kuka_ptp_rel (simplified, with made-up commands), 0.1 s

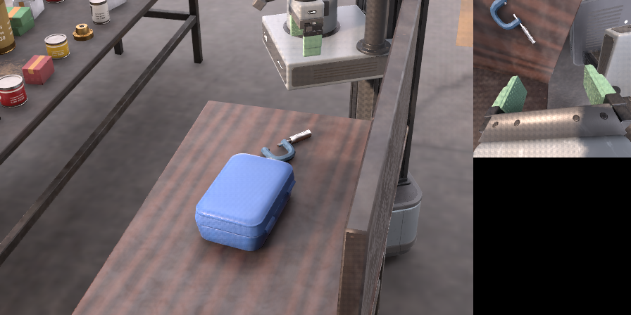R joints -72 8 111 0 62 72, 183 371 218, 0 0 -100, 0 -100 0, 94. Torso joints 366. Camera 569 1727 923, -13 -80 -59, -98 19 -4

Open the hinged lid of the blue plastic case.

PTP_REL {A1 1.85, A2 1.61, A3 -1.60, A4 2.54, A5 -0.27, A6 -4.58}
GRIP(54.0)
